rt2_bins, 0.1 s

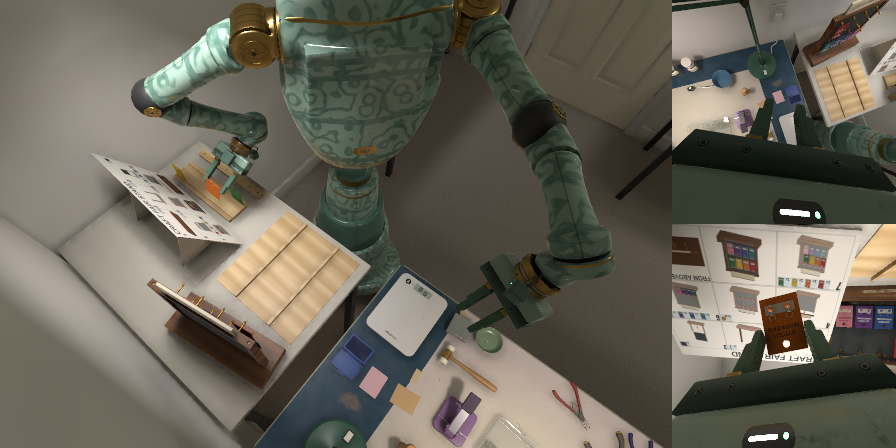R 73 -439 185, 52 -67 -52, 65 71 -26, 55. L 643 98 483, 14 -57 -81, -97 -23 0, 30. Base. Camera 817 -158 1156, -50 6 -87, 12 99 0

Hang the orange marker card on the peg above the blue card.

0 146 133 130 122 131 130 133 128 128 128 128 128 128 186 128 128 128
